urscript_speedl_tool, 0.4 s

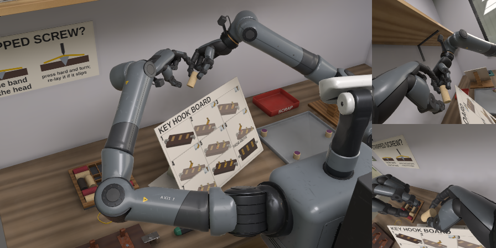R 41 686 1194, -41 67 -62, -59 33 74, 9, tips 17 29 123, 25 63 125, 6 45 63, -14 43 56. L -6 657 1154, 56 72 41, -28 63 -72, 38, tips 17 -9 124, 27 -83 125, 6 -44 74, -13 -40 67. Base. Camera 1793, 1 60 80, 100 -1 0

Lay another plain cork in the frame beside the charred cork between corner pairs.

speedl(in_tool([0.000, -0.002, -0.002, 0.00, 0.00, 0.00]), a=5) # right
rq_move(255) # right
set_thumb([0.000, 0.000, 0.000]) # right
set_index([0.000, 0.000, 0.000]) # right
set_middle([0.000, 0.000, 0.000]) # right
set_ring([0.000, 0.000, 0.000]) # right
speedl(in_tool([-0.003, -0.005, 0.079, 0.00, 0.00, 0.00]), a=5) # left
rq_move(153) # left
set_thumb([0.000, 0.000, 0.000]) # left
set_index([0.000, 0.000, 0.000]) # left
set_middle([0.000, 0.000, 0.000]) # left
set_ring([0.000, 0.000, 0.000]) # left
set_base([0.000, 0.000, 0.000])
